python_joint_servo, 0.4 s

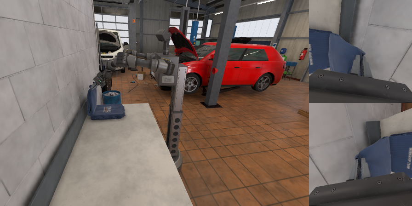R joints 100 15 -124 74 -35 -22 54, 784 -144 339, 74 8 -67, -67 -7 -74, 7. L joints 101 4 -120 72 -53 -28 75, 759 91 351, 74 8 -67, 66 7 75, 6. Torso joints 922. Base. Camera 335 1474 805, -12 -91 -40, -99 11 4
right.servo_j([1.750, 0.258, -2.156, 1.295, -0.607, -0.380, 0.934])
right.gripper.move(0.007)
left.servo_j([1.761, 0.067, -2.091, 1.263, -0.927, -0.487, 1.310])
left.gripper.move(0.006)
torso.move(0.922)
base.move(0.000, 0.000, 0.000)

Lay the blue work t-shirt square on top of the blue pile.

right.servo_j([1.749, 0.311, -2.158, 1.460, -0.608, -0.509, 0.981])
right.gripper.move(0.005)
left.servo_j([1.763, 0.075, -2.103, 1.411, -0.982, -0.580, 1.442])
left.gripper.move(0.004)
